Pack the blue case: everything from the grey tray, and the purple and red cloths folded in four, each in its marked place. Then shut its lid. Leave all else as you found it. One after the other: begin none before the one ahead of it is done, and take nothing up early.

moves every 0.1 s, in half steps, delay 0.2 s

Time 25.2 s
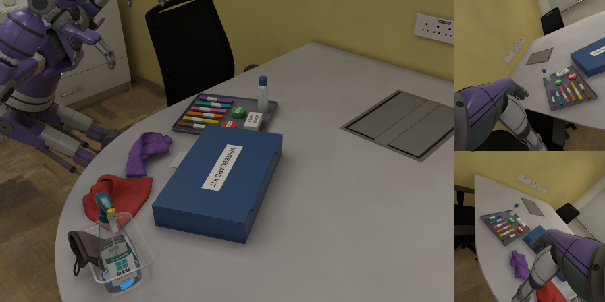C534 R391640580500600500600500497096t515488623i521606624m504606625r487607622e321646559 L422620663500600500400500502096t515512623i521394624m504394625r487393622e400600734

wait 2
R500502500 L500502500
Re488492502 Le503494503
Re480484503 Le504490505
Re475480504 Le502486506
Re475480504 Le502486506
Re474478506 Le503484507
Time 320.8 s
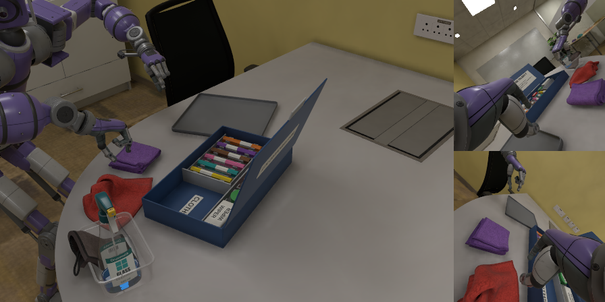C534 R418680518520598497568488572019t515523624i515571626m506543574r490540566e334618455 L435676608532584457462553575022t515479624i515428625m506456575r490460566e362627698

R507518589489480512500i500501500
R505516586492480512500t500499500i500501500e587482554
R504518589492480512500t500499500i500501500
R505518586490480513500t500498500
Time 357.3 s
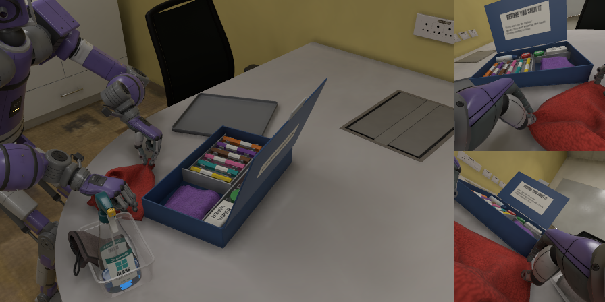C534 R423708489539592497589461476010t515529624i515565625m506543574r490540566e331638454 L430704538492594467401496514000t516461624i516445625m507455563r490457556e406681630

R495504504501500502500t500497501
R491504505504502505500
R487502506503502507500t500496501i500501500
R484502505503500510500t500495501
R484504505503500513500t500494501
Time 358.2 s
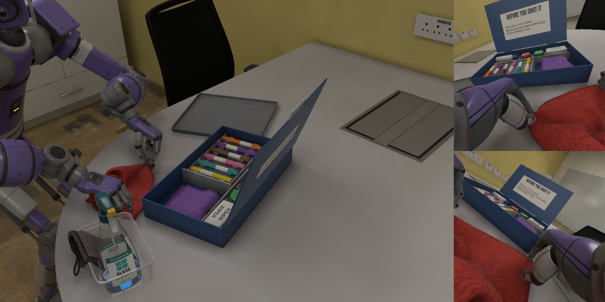C534 R419708490530595499592471475011t516529624i515566625m506543574r490540566e330636453 L430704538492594467401496514000t516461624i516445625m507455563r490457556e406681630

R490502503504500515500t499492500i500503500
R491502502504500515500t500494500i500501500
R494502502503498513500t500493500i500502500
R496502501503498510500
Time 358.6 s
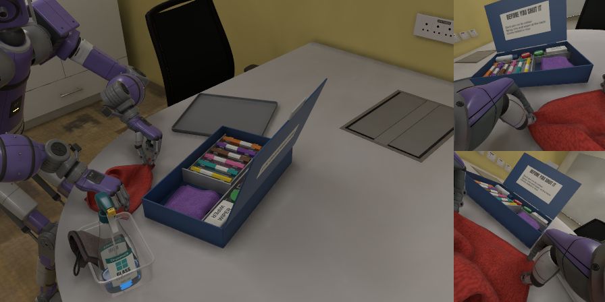C534 R416708491519598502595483474017t515524625i515568625m506543574r490540566e330634453 L430704538492594467401496514000t516461624i516445625m507455563r490457556e406681630

R497502500503500507500t500497500
Rt500499500
Rt500501500
Rt500502500i500498500
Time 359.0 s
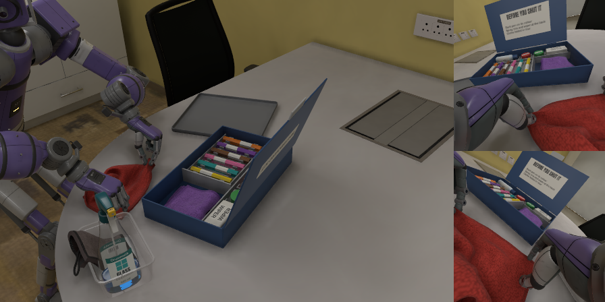C534 R415709491511599505596491474023t515519624i515569625m506543574r490540566e331632453 L430704538492594467401496514000t516461624i516445625m507455563r490457556e406681630

Rt501509499i501492499m500500498r500500499
R503502500500500503500t501515497i501487497m500500497r500500497
R503504500502500512500t501517496i501486496m500500497
R503506500503500516500t500497501i499508501m500500502r500500501
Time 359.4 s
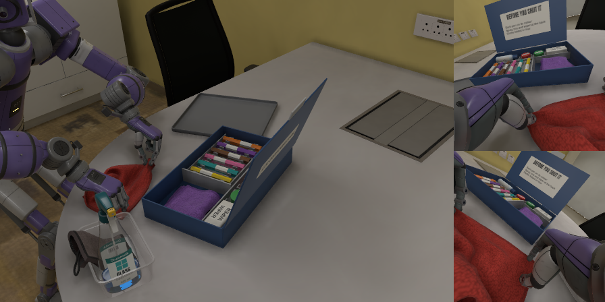C534 R415709491510599505596492474015t515524624i516565625m506543573r490540565e331632453 L430704538492594467401496514000t516461624i516445625m507455563r490457556e406681630

R503504500503500513500m500500502
Rm500500502
Rt499492501i499507501m500500501r500500501
Rt499493501i499505501
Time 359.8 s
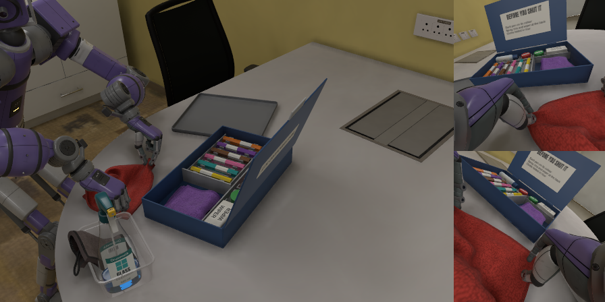C534 R415710491501600507597501474011t516529624i516566625m506543574r490540565e335630454 L430704538492594467401496514000t516461624i516445625m507455563r490457556e406681630

R500500500t499493501i499505501
Ri499505501
R500504500t500495501
hold
R500506500
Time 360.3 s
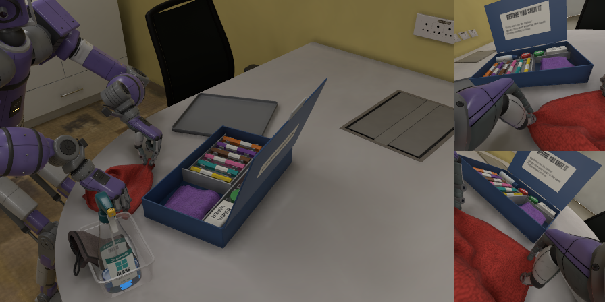C534 R415709492501600507597501474019t515523624i515570625m506543574r490540566e335630454 L430704538492594467401496514000t516461624i516445625m507455563r490457556e406681630

Rt501500500i500501500
Rt501508499i501493499m500500499
Rt502519495i503482495m500500497r500500497
Rt503529491i504473491
Rt502525491i503478491m500500497r500500497
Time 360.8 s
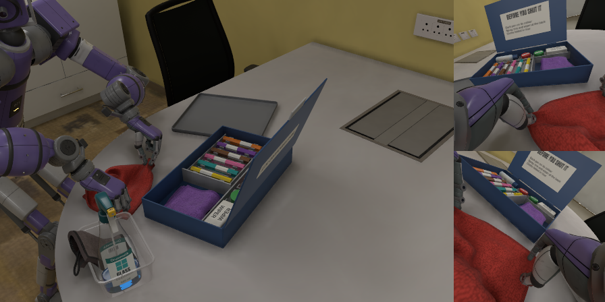C534 R415710492501600507597501474015t515525624i515567625m506543574r490540566e335630454 L430704538492594467401496514000t516461624i516445625m507455563r490457556e406681630

R500504500t501511497i501491497m500500497r500500497
Rt500505499i500496500m500500497
R502504499t500502500i500499501m500500497r500500497
R500506497t500500501i500500501m500500497r500501497
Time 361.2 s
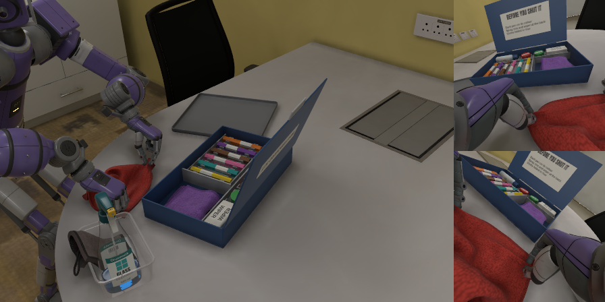C534 R415710492501600507597501474000t516538622i517556622m507543570r490540562e335630454 L430704538492594467401496514000t516461624i516445625m507455563r490457556e406681630

Rt500499501i500501501m500500497
Ri500502501
Rt499498501i499503501m500500499r500500501
Rt499495501i499505501m500499503r500499504
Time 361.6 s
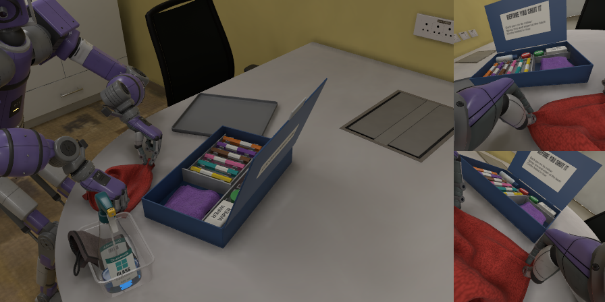C534 R415710492501600507597501474000t516537623i517556624m507544566r490541558e335630454 L430704538492594467401496514000t516461624i516445625m507455563r490457556e406681630

Rt499493502i499508502m500500507r500499506
Rt499492502r500499506
R497506500t499492502i499508502r500500504
Rt499495501i499504501m499500503
Rt499497501i499502501
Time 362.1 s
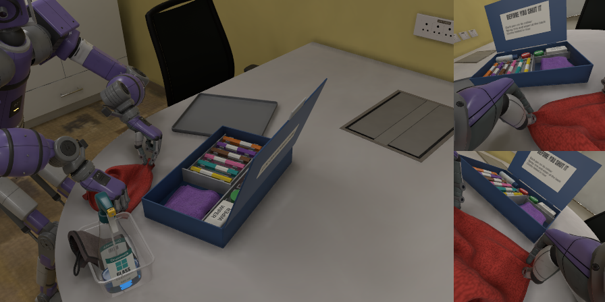C534 R415710491501600507597500474002t516534623i516560625m507543572r490540564e335630454 L430704538492594467401496514000t516461624i516445625m507455563r490457556e406681630

Rt500499501
R499506498t500501500i500499500
Rt502518494i503484494m500500498r500500498
Rt503531487i505471487m500500497r500500497
Rt504533484i506469484
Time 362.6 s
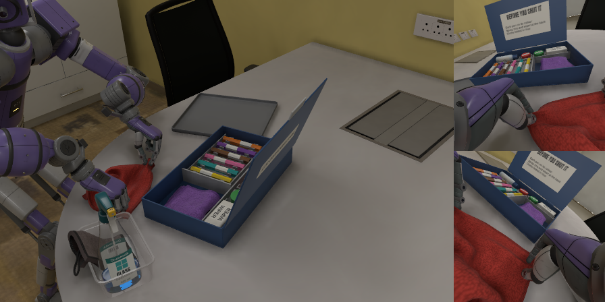C534 R415710492501600507597500474005t515532624i516562625m506543574r490540566e335630454 L430704538492594467401496514000t516461624i516445625m507455563r490457556e406681630

Rt504532483i506470483m500500497r500500497
R500506500t504533482i506470482m500500497r500500497
R500506500i506469482m500500497
Rt505533482m500500497r500500497
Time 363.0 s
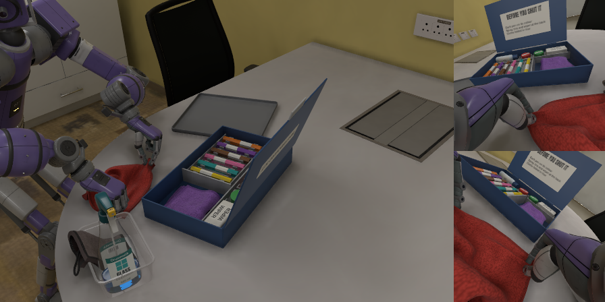C534 R415710491501600507597501474000t516539623i517555624m506543571r490540563e335630454 L430704538492594467401496514000t516461624i516445625m507455563r490457556e406681630

Rm500500497
Rt504534482i506468481m500500497r500501497
Rm500500497
Rm500500497r500501498
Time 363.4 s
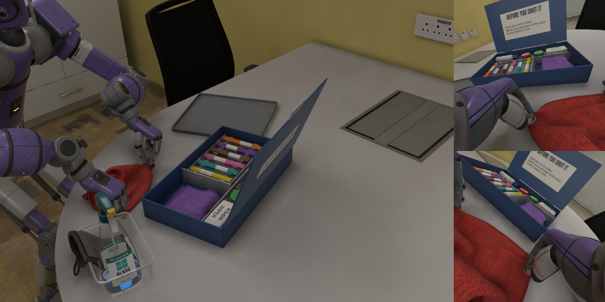C534 R415710491501600507597501474000t516539623i517556624m506543567r490540559e335630454 L430704538492594467401496514000t516461624i516445625m507455563r490457556e406681630

Rt504534481i506467480m500501498r500501499
Rm500501498r500501499
Rm500501499r500501499
hold
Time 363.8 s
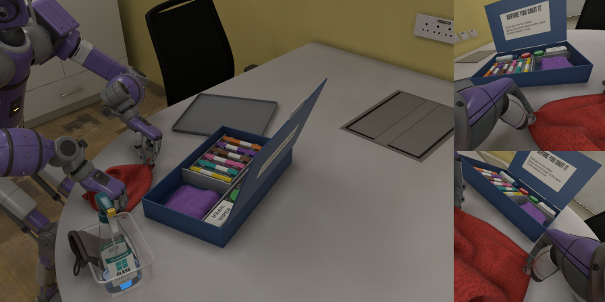C534 R415710492501600507597501474000t516540623i517556624m506544563r490542556e335630454 L430704538492594467401496514000t516461624i516445625m507455563r490457556e406681630

Rt504533482i506467481
R500498500501500502500t503528486i505472485 L500496500500502500500
R500486500502498506500t502525489i504476489 L500488500500504500500
R500468500t502522490i504478490 L499480498500506500500
R500452503501496502500t502520492i503480492 L497472500500508500500
R498440504t502519492i504481492 L496464501500508500500
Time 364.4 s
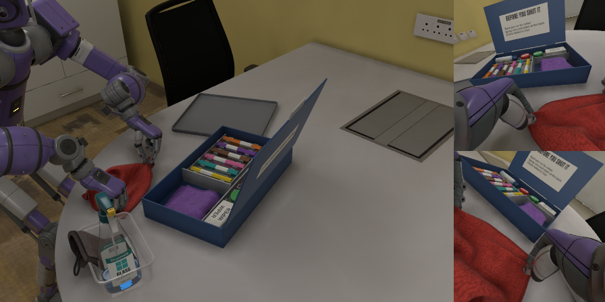C534 R415708492499600507597503475000t516539623i516556624m506545563r490543556e335629454 L430702538491594467401496516000t516461624i516445625m507455563r490457556e407680630

R498432504500496500500t502519493i503482493 L497458503500510500500
R497434505t501519493e486470498 L497452505500510500500e510490502
R498438510t502518493i503483493e490470500 L498448507500510500500e518474501
R498440510t500518493 L498444507500508500500e523466500
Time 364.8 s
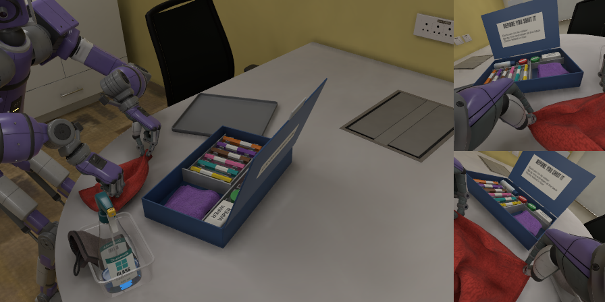C534 R414695492499600508597503477000t517539624i518556625m506545563r490543556e331625453 L429695538489594468403496522000t516461624i516445625m507455563r490457556e409678630

R498442510 L498444510501508502500
R498442510 L498442510501508502500
R496444511 L498442510500506500500
R499444511 L499444511500506500500
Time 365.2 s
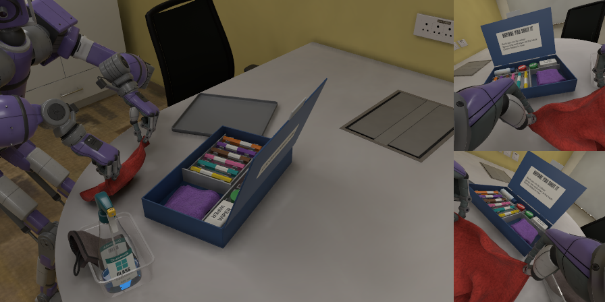C534 R414683494498600507597503477000t516540624i518556625m506545563r490543556e329619454 L429683540487594469404496528000t516461624i516445625m507455563r490457556e413672630

R499444511t502517494 L500446513500508500500
R503444516e504488502 L503444516500506500500
R508446519i501483493 L508446519500504500500
R514450524 L514450524
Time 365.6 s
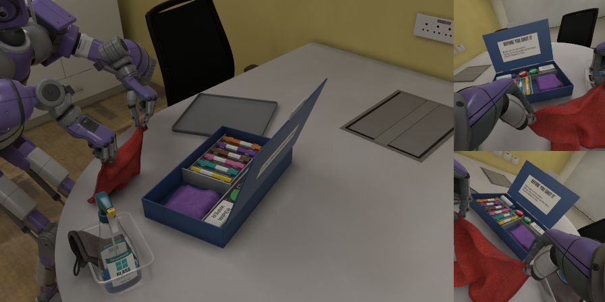C534 R413671497498600507597503477000t516540624i518556625m506545563r490543556e328616454 L428671543486594469406496533000t516461624i516445625m507455563r490457556e416667629

R518454529t502517493 L517454527e515460522
R519454531e533484512 L519456531e515450532
R519454531e536486512 L522454531e513452533
R522460531 L522458531
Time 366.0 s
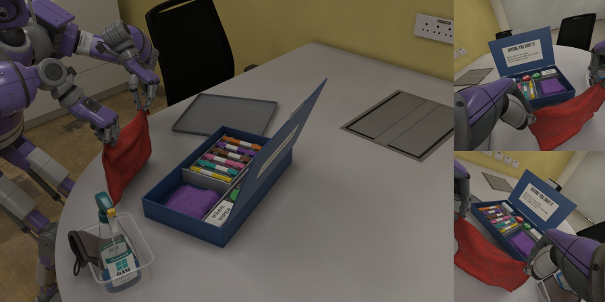C534 R416660502498600507597503477000t514540624i517556625m506545563r490543556e333612456 L431660548485594470406496534000t516461624i516445625m507455563r490457556e419660631

R525462534500498500500 L523462532
R527470537 L526470538
R527482540 L528482542
R531492545 L532490546
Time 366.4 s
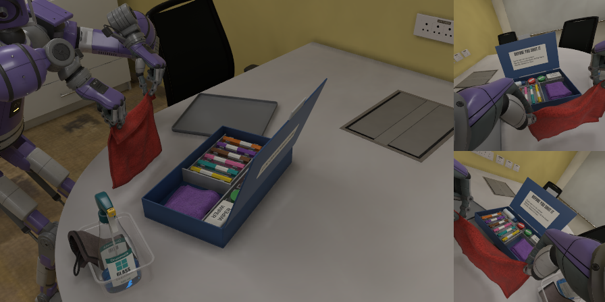C534 R421652509498600507597504478000t514540624i517556625m506545563r490543556e340608459 L436652555485594470406496534000t516461624i516445625m507455563r490457556e421652638

R533498548 L533496548
R536500548e550480534 L533500548
R536500548 L536502548
R532498543 L532500543
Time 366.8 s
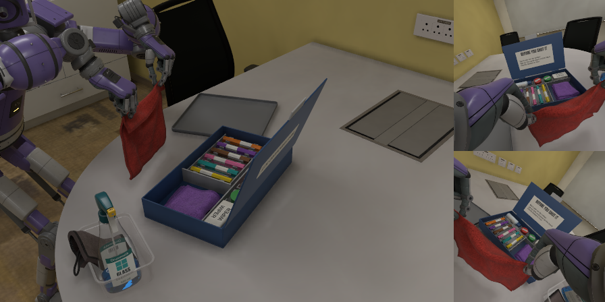C534 R427650518498600507597504478000t514540624i517556625m506545563r490543556e350605464 L442650564485594469406496534000t516461624i516445625m507455563r490457556e419651645

R527500540 L528500539
R523500532 L523500532
R517500525 L517500525
R510500512 L510500515
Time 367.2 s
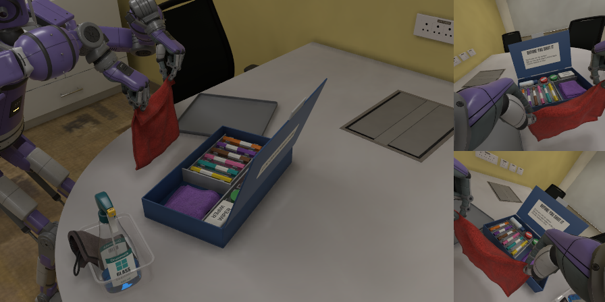C534 R434650527498600507597504478000t514540624i517556625m506545563r490543556e359602471 L449650573485594469406496534000t516461624i516445625m507455563r490457556e416651652

R504500505
hold
hold
hold
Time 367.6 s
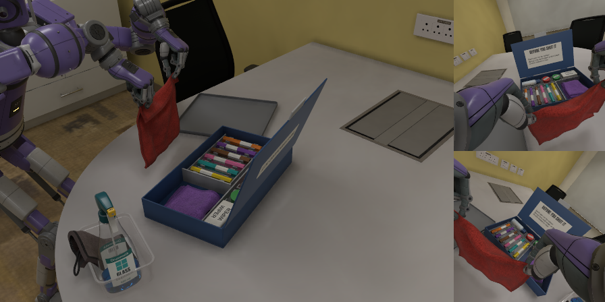C534 R436650530498600507597504478000t514540624i517556625m506545563r490543556e363602474 L451650576485594469406496534000t516461624i516445625m507455563r490457556e415651655

hold
hold
hold
hold
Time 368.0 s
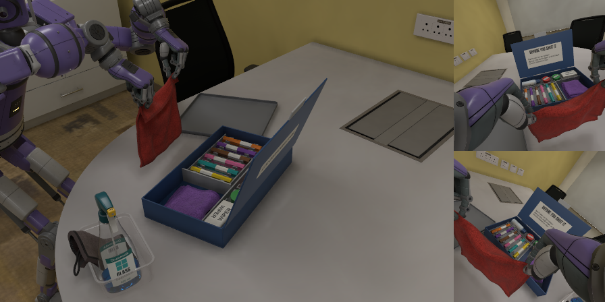C534 R436650530498600507597503478000t514540624i517556625m506545563r490543556e363602474 L451650576485594469406496534000t516461624i516445625m507455563r490457556e415651655

hold
hold
hold
hold
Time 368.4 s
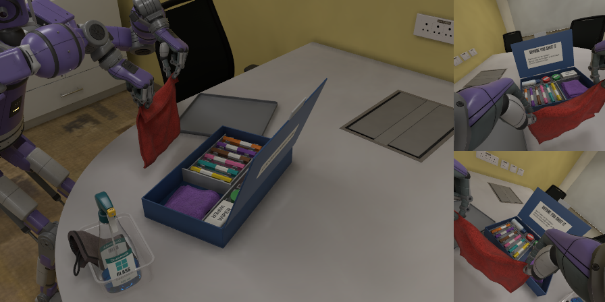C534 R435650530498600507597503478000t514540624i517556625m506545563r490543556e362602474 L451650576485594469406496534000t516461624i516445625m507455563r490457556e415651655

hold
hold
hold
hold
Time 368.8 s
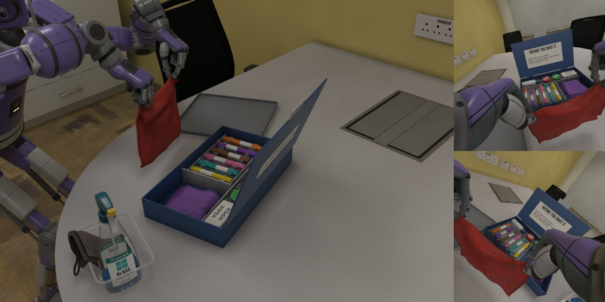C534 R435650530498600507597503478000t514540624i517556625m506545563r490543556e362602474 L451650576485594469406496534000t516461624i516445625m507455563r490457556e415651655

hold
hold
hold
hold
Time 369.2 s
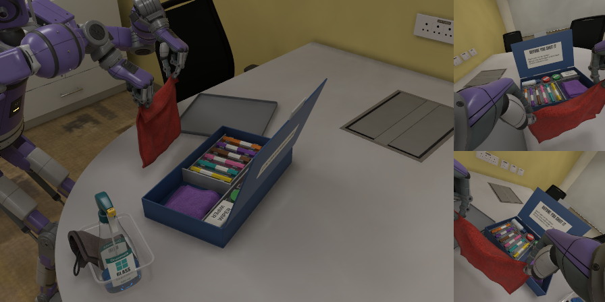C534 R435650530498600507597503478000t514540624i517556625m506545563r490543556e362602474 L451650576485594469406496534000t516461624i516445625m507455563r490457556e415651655

hold
hold
hold
hold
hold
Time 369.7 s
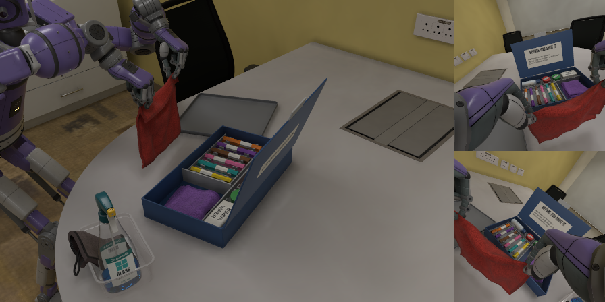C534 R435650530498600507597503478000t514540624i517556625m506545563r490543556e362602474 L451650576485594469406496534000t516461624i516445625m507455563r490457556e415651655

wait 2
R502506499 L502502499
R503514497 L504506499
R506524498 L507512499
R506528498 L507514499
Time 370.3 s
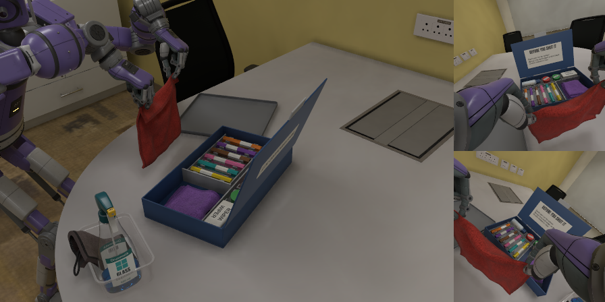C534 R436651530498600507597503478000t514540624i517556625m506545563r490543556e363602474 L451650576485594469406496534000t516461624i516445625m507455563r490457556e415651655

R507534497e504510499 L507516499
R506538495 L508520501
R503538497 L506522501
R497534500 L498524501
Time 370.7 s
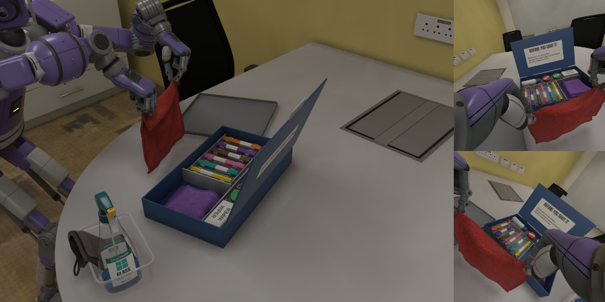C534 R437657529498600507597504478000t514540624i517556625m506545563r490543556e364604473 L452654576485594469406496534000t516461624i516445625m507455563r490457556e414652655

R491530502 L491526502
R485526504 L485526504
R482526507501500502500 L482524507501502502500
R481524508 L479522509
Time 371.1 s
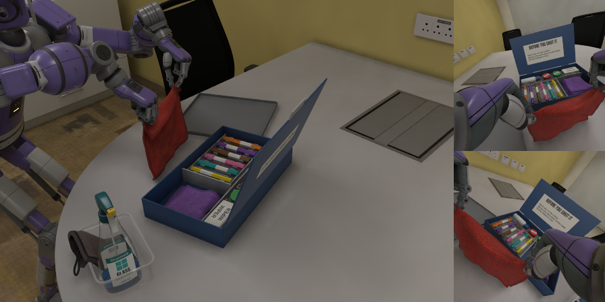C534 R436664529498600507597503478000t514540624i517556625m506545563r490543556e364607473 L452659576485594469406496534000t516461624i516445625m507455563r490457556e412655657

R478522508500500503500 L478520508500500503500
R478522508 L478522508
R478522508501500502500 L479522506501500502500
R478522508e496504495 L478522508503500503500
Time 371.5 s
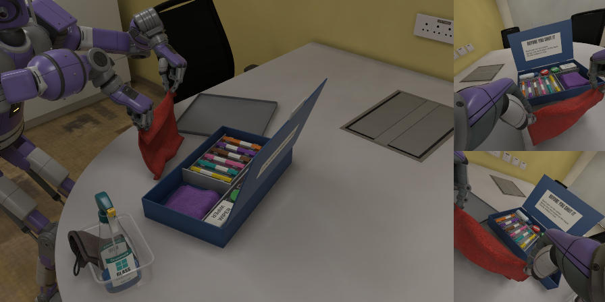C534 R432669530497600508597505478000t514540624i517556625m506545563r490543556e364610471 L447663577484594470406495534000t516461624i516445625m507455563r490457556e410657660

R479522506500500503500e499500498 L478522508
R479520506500500503500 L478522508
R478522508 L478524508500500503500
R478524508500500503500 L479522506e485500520
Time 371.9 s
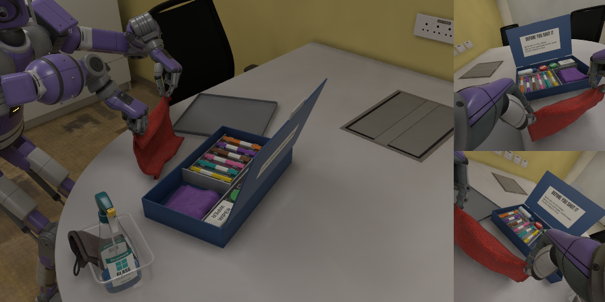C534 R427674532496600508597506478000t514540624i517556625m506545563r490543556e364611471 L443668579483594471406493534000t516461624i516445625m507455563r490457556e407659663

R479524506500500503500 L478522508501500502500
R478522508 L478522508501500502500
R478522508501500502500 L478522508
R478522508503500503500 L481522508503500503500
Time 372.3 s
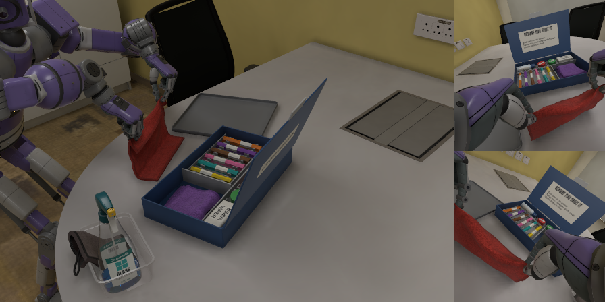C534 R423679533494599508597508478000t514540624i517556625m506545563r490543556e364613470 L438673581482594471406492534000t516461624i516445625m507455563r490457556e403660667

R478522508 L478522508
R479522506500500503500 L478522508500500503500
R479522506500500503500 L478522508500502503500
R479522509 L478522508
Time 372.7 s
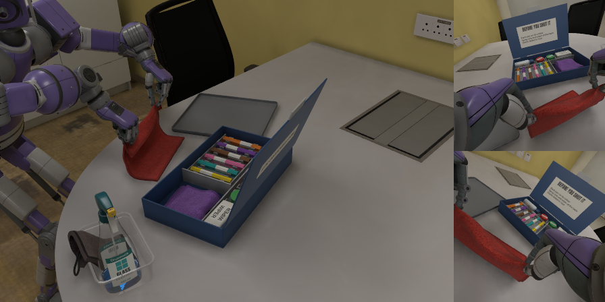C534 R418683535493599509597509478000t514540624i517556625m506545563r490543556e364615470 L433678582480594472406490534000t516461624i516445625m507455563r490457556e400660670

R479522509501500502500e504508502 L479522506501500502500
R478524508e503506500 L479522506
R481520505500500503500 L481520508500500503500
R484518505 L482518507501500504500
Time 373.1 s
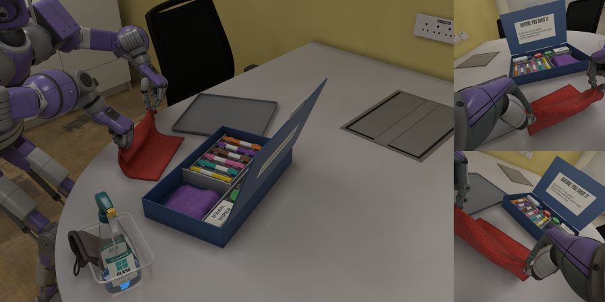C534 R413688537491599510597511478000t514540624i517556625m506545563r490543556e365618470 L429682584479594472407489534000t516461624i516445625m507455563r490457556e397661674

R487514506 L488514504
R490510503501500502500 L491510502
hold
L498502501
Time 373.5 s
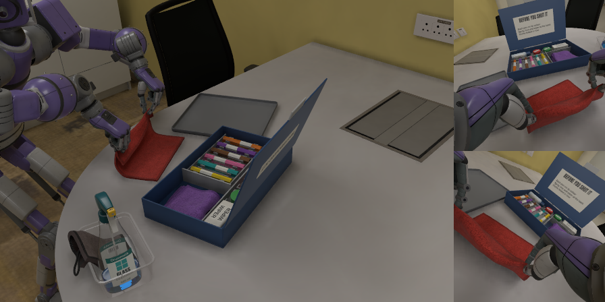C534 R410691538490599509597512478000t514540624i517556625m506545563r490543556e365619470 L426686585477593472407487534000t516461624i516445625m507455563r490457556e394661676

R500500500
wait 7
R501504502499500498500 L500504500500500497500
R504508502499500496500 L503510500499500496500
R506514501499500493500 L507514499498500494500
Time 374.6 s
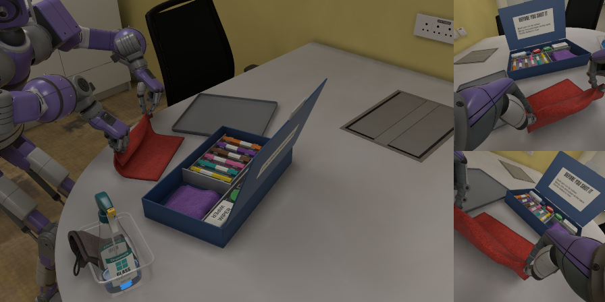C534 R410692538489599510597513478000t514540624i517556625m506545563r490543556e365620470 L425686585477593472407487534000t516461624i516445625m507455563r490457556e393661677

R507516499498500491500 L510516500497500493500
R512516498497500490500 L514520499497500490500
R516516497497498487500 L520520499496498488500
R520514497497498487500 L523520497494496487500
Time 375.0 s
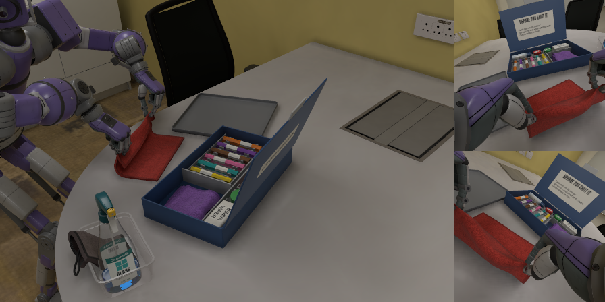C534 R411694538494599509597508478000t514540624i517556625m506545563r490543556e366622470 L427689585481594471406491534000t516461624i516445625m507455563r490457556e392661678

R519514495497498487500 L525518496494496487500
R520512497497498487500 L523518494494496487500
R519512498497498487500e504512502 L523520497496498488500
R519512498497498487500e507508505 L523520497496498488500
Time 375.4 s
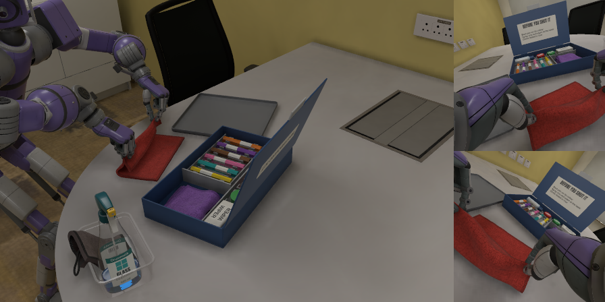C534 R415697537503600507598499479000t514540624i517556625m506545563r490543556e367625470 L432693584490594468405501532000t516461624i516445625m507455563r490457556e389663678

R519512495497500490500 L523520497497498490500
R519512495497500490500 L525520496497498490500
R520512497498498488500 L525520496497498490500
R517516496498498491500 L520522497497498490500
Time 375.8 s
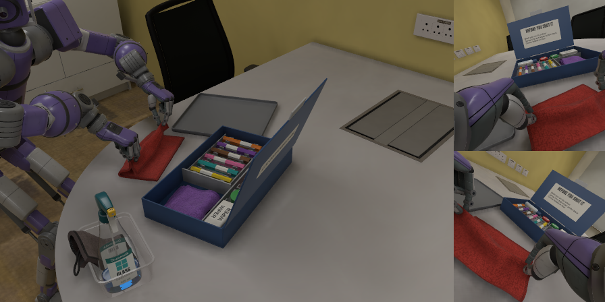C534 R419700536511599505597490480000t514540624i517556625m506545563r490543556e368628471 L437697583498594465405510530000t516461624i516445625m507455563r490457556e388666678

R515518496498498491500 L516524497498498491500
R509518498499500493500 L512524498498500494500
R504518499499500493500 L507524499498500494500
R503514500 L503520500
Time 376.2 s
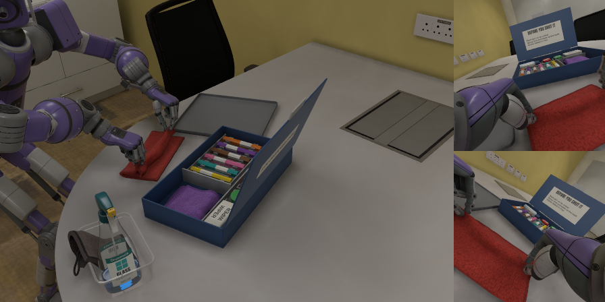C534 R423703535518598504597483481000t515540624i517556625m506545563r490543556e368631471 L441702582505593463406517529000t516461624i516445625m507455563r490457556e386670677

R501512502 L500514500499500496500
L500508500
R500502500499500498500
hold
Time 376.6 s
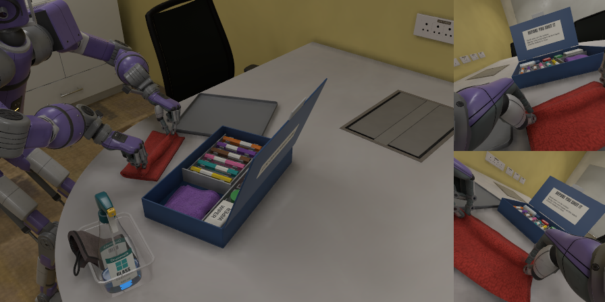C534 R424706535521598503596480481000t515540624i517556625m506545563r490543556e368635472 L443706582508592462406520529000t516461624i516445625m507455563r490457556e384672677

hold
R498496501500500497500 L500494500497500497500
R496490501499500493500 L497488500497500493500
R493482501497500484500e498502501 L491484502496500485500
